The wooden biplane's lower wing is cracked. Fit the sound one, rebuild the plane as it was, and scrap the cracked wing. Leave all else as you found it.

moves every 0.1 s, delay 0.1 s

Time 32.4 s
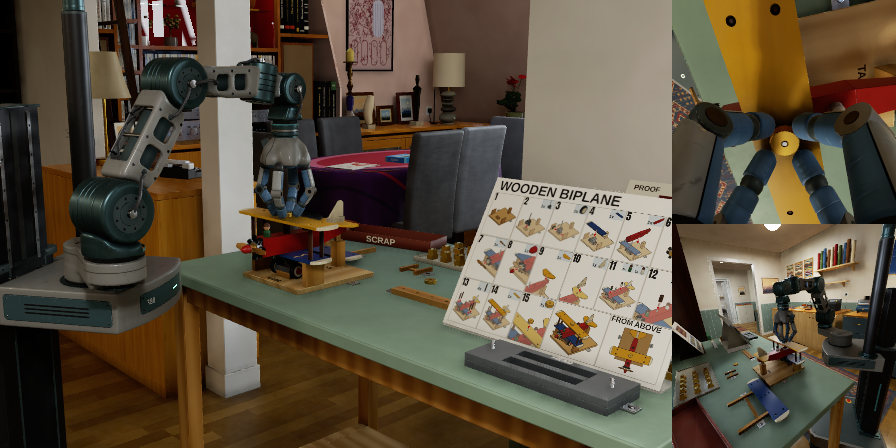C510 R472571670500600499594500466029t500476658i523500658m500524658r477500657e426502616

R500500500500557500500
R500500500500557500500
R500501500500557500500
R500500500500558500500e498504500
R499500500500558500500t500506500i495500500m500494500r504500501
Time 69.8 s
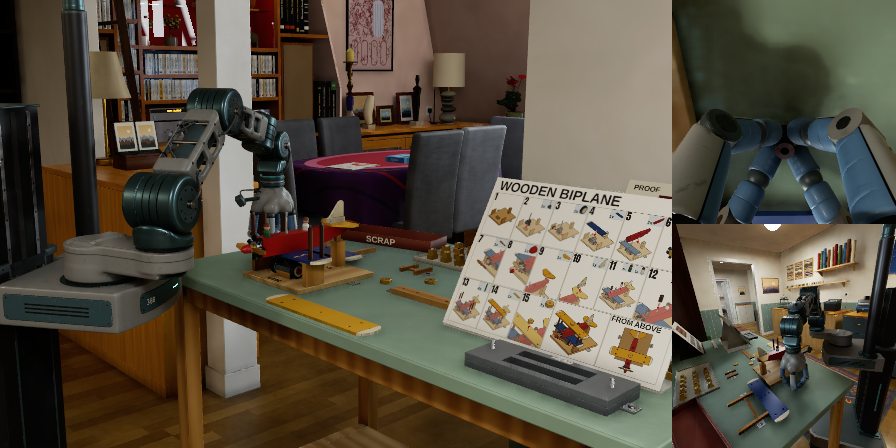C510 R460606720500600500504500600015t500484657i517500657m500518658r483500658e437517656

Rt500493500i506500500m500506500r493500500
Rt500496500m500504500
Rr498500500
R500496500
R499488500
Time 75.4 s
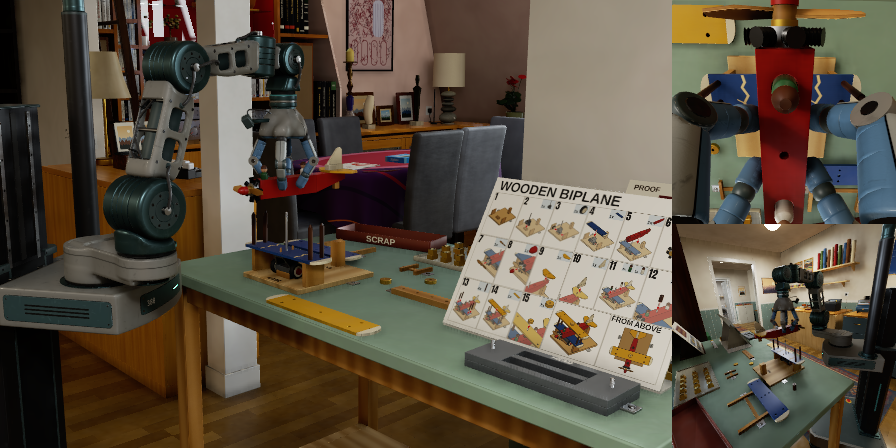C510 R471555672500600500502500600049t500466656i535500657m500534657r466500657e427495614

R470507533499493500500e497504516
R466513538500493500500e497506519
R465518538500493501500
R466521537500493501500
R468527535500494501500
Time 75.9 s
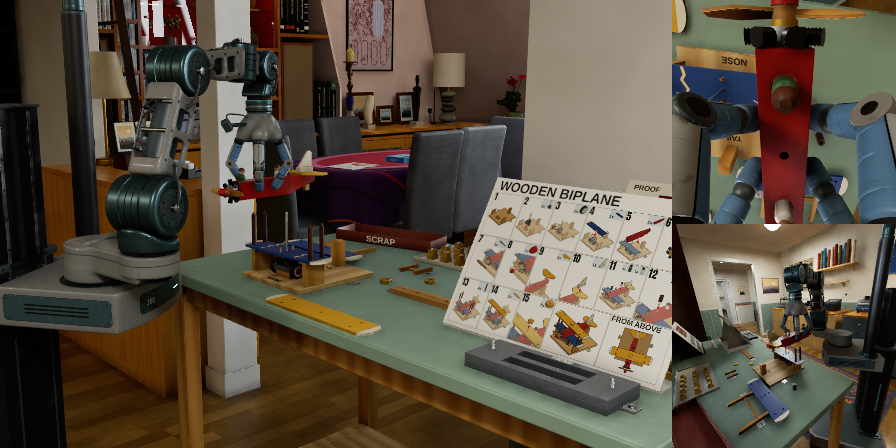C510 R455561689499600498490501599049t500466656i535500657m500534657r466500657e426497623

R469531532500495500500
R472535529500495500500
R475539528500495500500
R477542525500495501500
R480544522501496501500
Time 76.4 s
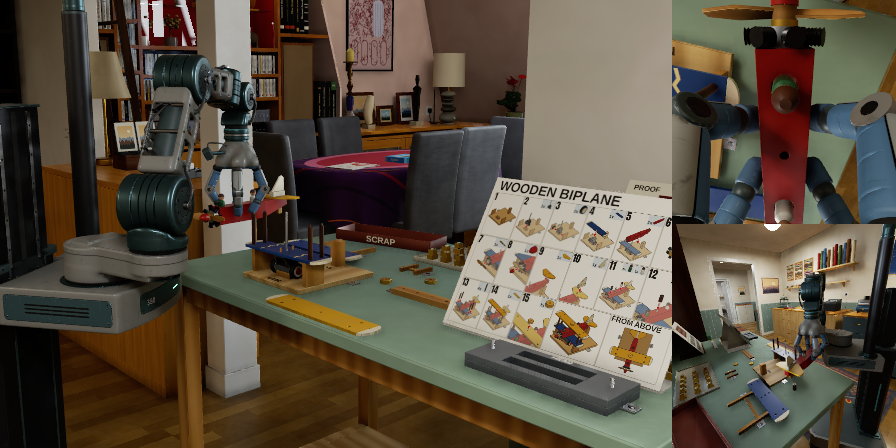C510 R439579705499600497481503598049t500466656i535500657m500534657r466500657e425501636

R486546515
R493546507501499500500e498516515
R498537502
R499525500
R500514500
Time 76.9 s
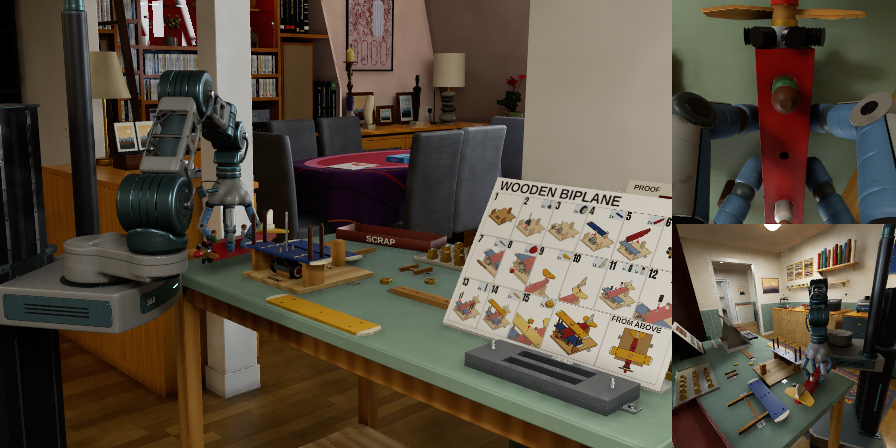C510 R434601711499600497478502597049t500466656i535500657m500534657r466500657e425508646

R500507500
hold
R500500499
hold
hold
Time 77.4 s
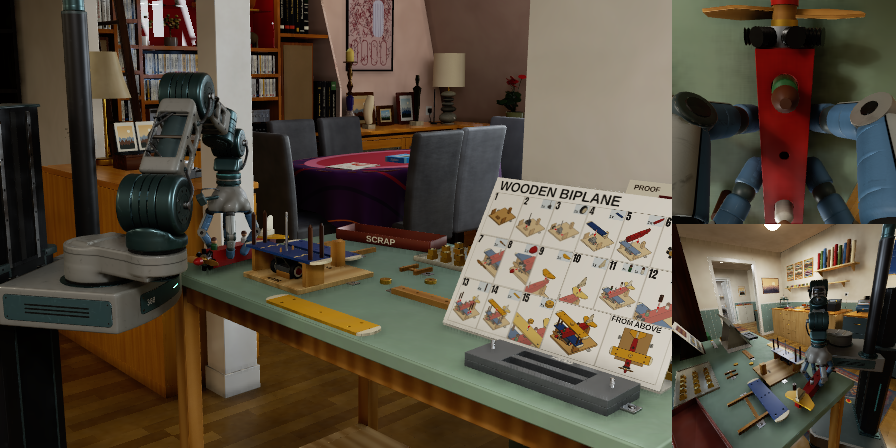C510 R434604711499600498478502597049t500466656i535500657m500534657r466500657e425509647

R501500500t500512496i478501491m501477490r522501491
Rt500504499i492500498m500492498r508500498
Rt500499500i501500500m500501500r499500500
R500500500t500497500i503500500m500503500r497500500
Rt500495500i505500500m500505500r495500500
Rt500493501i506500500m500507500r493500500
Rt500493501i507500500m500507500r493500500
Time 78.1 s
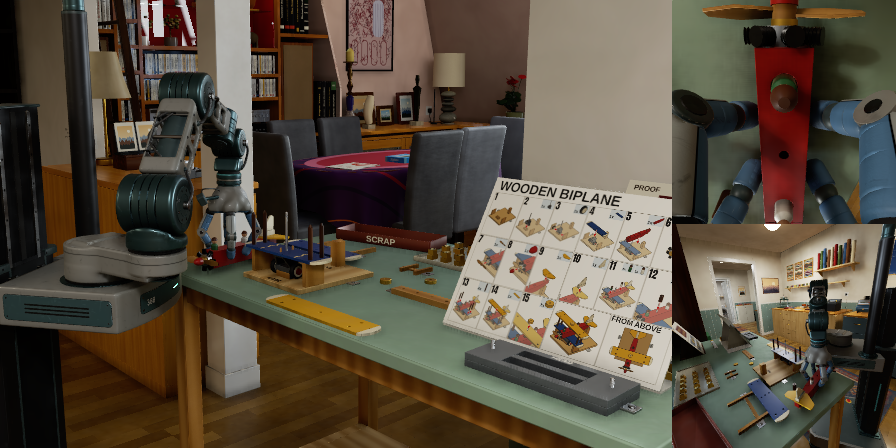C510 R434604711499600498478502597059t500461656i539500657m500539657r461500657e425509647

Rt500497501i504500500m500504500r496500500
R500499500i501500500m500501500r499500500
R500492500
R500483500
R500469500
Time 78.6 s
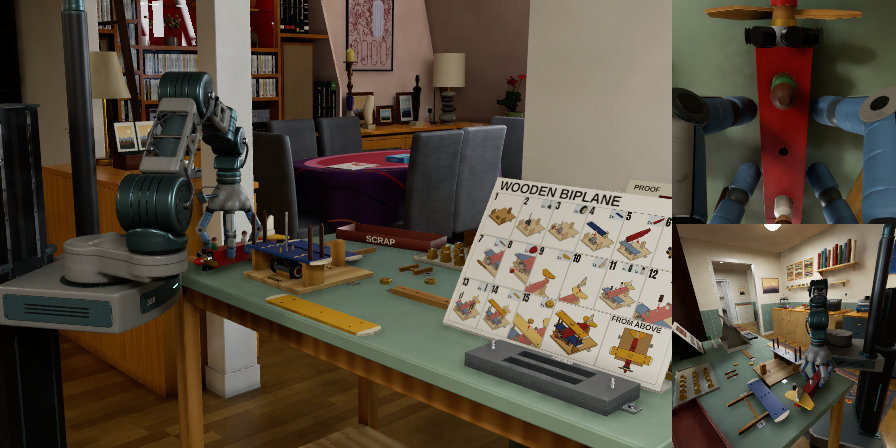C510 R434602711499600498478502597068t500457657i544500657m500544657r456500657e425509647

R501458498t500494500i506500500m500506500r494500500
R505452494500501500500t500490500i510500500m500509500r491500500
R511452489500503500500m500509500
R518456481500508500500
R524462474500513499500
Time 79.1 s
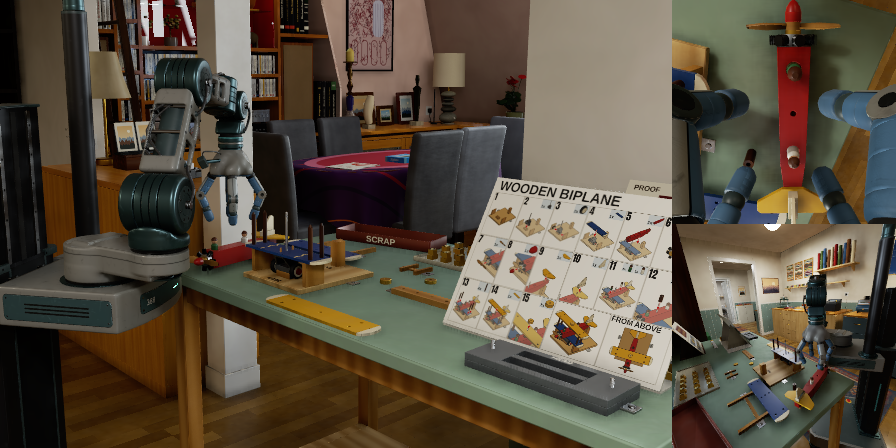C510 R437579708499600499480501598085t500448657i552500657m500551657r449500657e425502640

R529470468500515499500
R532478465501513499500r499500500
R534488463500509500500
R535497462
R535505462
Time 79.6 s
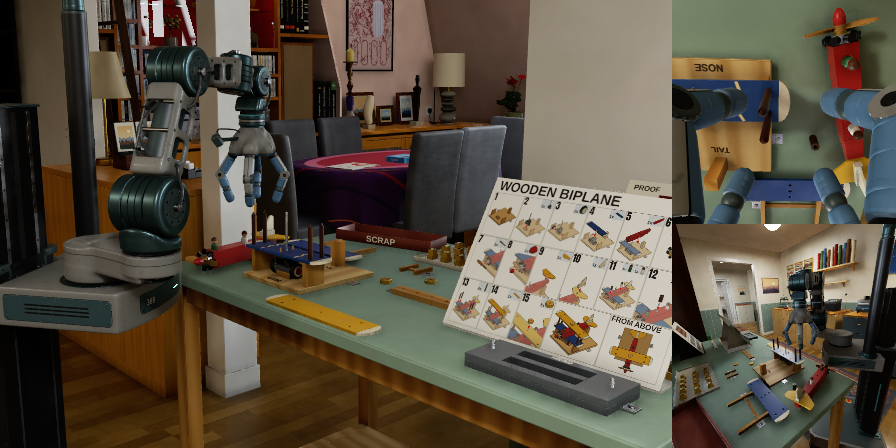C510 R454567690500600500501500600087t500447657i553500657m500553657r447500657e426497625

R535511462e500502481
R533517463500500499500
R530523467
R521534478
R511542489
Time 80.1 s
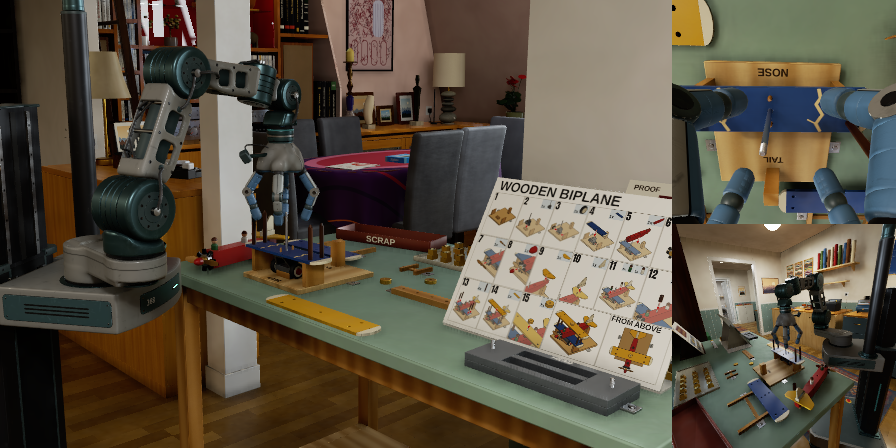C510 R471576672500600500501500600087t500447657i553500657m500553657r447500657e427498616

R503539496
R500529499
R500517500
R500508500
hold
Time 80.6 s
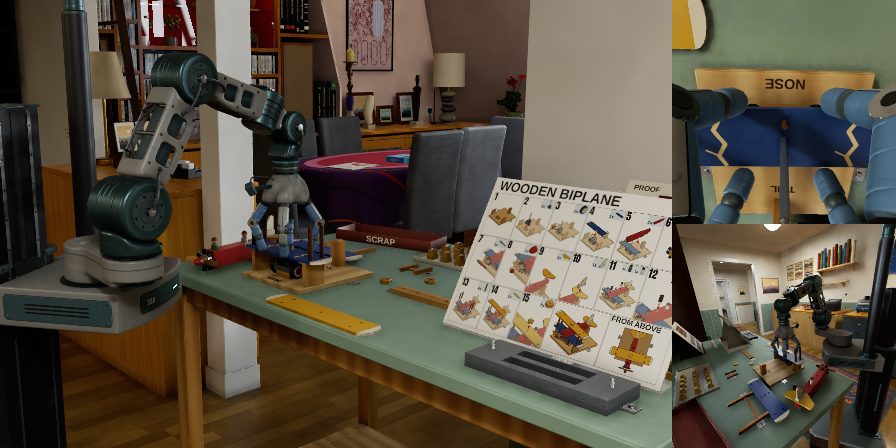C510 R473592670500600500501500600087t500447657i553500657m500553657r447500657e430500618

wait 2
Rt500505500i495500500r505500500
hold
Rt500505500r505500500
Rt500499500i496500500r499500500
Ri496500500
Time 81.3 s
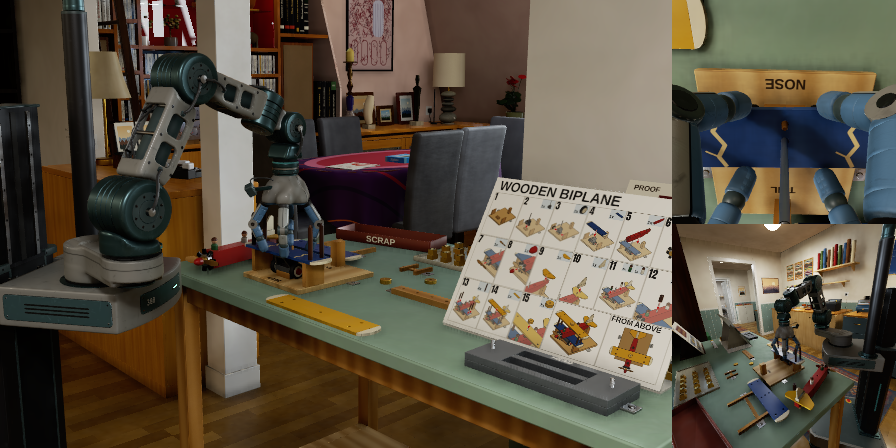C510 R473592670500600500501500600084t500451658i548500657m500553657r450500657e430500618

Ri496500500
Ri496500500
Ri496500500
Ri496500500
Ri500500501
Rt500504499i495500499m500494499r506500499
Rt500508498i489500497m500488498r512500498
Rt500510498i485500496m500484497r516500497
Rt500509499i486500497m500486498r514500498
Rr512500498
